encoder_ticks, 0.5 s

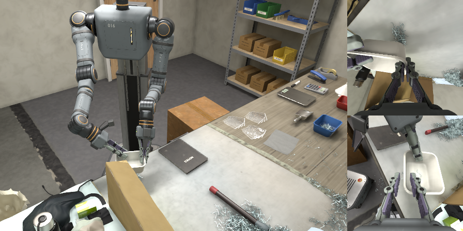R joints 43 -15 40 38 -81 75, 583 99 115, -7 75 -66, 95 25 18, 27. L joints 9 -5 96 -5 -69 18, 603 194 106, 59 1 -81, -26 95 -17, 2. Torso joints 753. Camera 1468 377 930, -83 -6 -56, -9 100 3
2533,1880,2499,2483,1126,2901,27,2151,1991,3139,1986,1266,2250,2,753

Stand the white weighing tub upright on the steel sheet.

2450,1979,2750,2554,951,2955,48,2261,2061,2979,2188,1306,2041,0,753
